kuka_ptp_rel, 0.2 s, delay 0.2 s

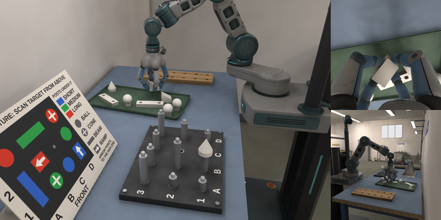R joints 35 -53 23 103 0 53 -99, 568 24 63, 0 0 -100, -45 89 0, 28, tips 0 -23 157, 29 0 157, 0 24 157, -28 0 157. Torso joints 577. Base. Camera 296 1174 571, 16 -87 -47, -98 -18 0

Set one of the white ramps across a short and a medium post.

PTP_REL {A1 -2.91, A2 -3.58, A3 -4.64, A4 3.95, A5 -0.21, A6 0.73, A7 9.49}
GRIP(13.7)
